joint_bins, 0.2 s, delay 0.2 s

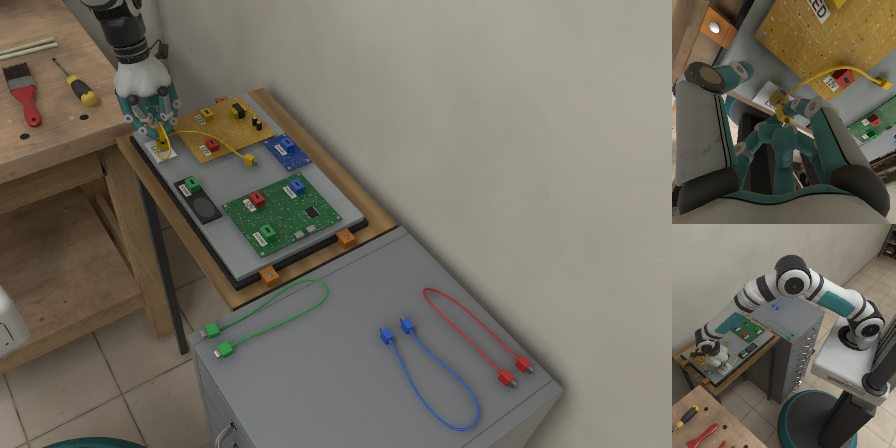R joints -35 53 85 -16 50 157, 564 286 76, 2 -24 -97, -37 -90 22, 54, tips 0 -65 147, 11 -2 145, -10 -14 108, 14 -19 85, -11 2 143. Torso joints 811. Base. Camera 124 -575 853, 50 44 -74, 71 -70 6

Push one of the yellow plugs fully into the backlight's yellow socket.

128 129 129 128 127 128 91 128 128 128 128 128 128 128 128 128 128 128 128 128 128 128 128 128 128 128
